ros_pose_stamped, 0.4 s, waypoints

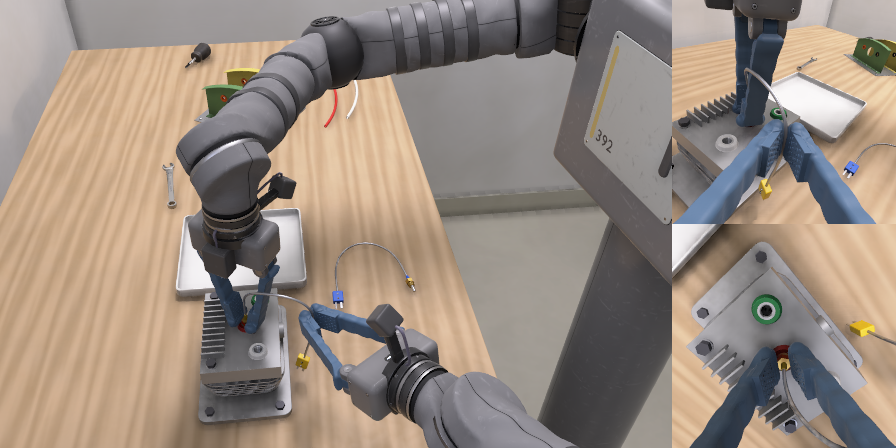R 582 -43 90, 0 0 -100, -76 64 0, 9. L 503 19 126, 43 -87 -24, -90 -44 -1, 0. Camera 610 531 731, -19 -73 -65, -97 26 0
right_pose: {position: {x: 0.5817, y: -0.0428, z: 0.0900}, orientation: {x: -0.421, y: 0.907, z: 0.001, w: 0.001}}
right_gripper: {position: 0.0095}
left_pose: {position: {x: 0.5033, y: 0.0189, z: 0.1264}, orientation: {x: 0.668, y: -0.418, z: 0.524, w: 0.323}}
left_gripper: {position: 0.0004}

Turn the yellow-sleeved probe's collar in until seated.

right_pose: {position: {x: 0.5817, y: -0.0429, z: 0.0890}, orientation: {x: -0.418, y: 0.909, z: 0.001, w: 0.001}}
right_gripper: {position: 0.0206}
left_pose: {position: {x: 0.5037, y: 0.0194, z: 0.1263}, orientation: {x: 0.668, y: -0.418, z: 0.524, w: 0.323}}
left_gripper: {position: 0.0000}
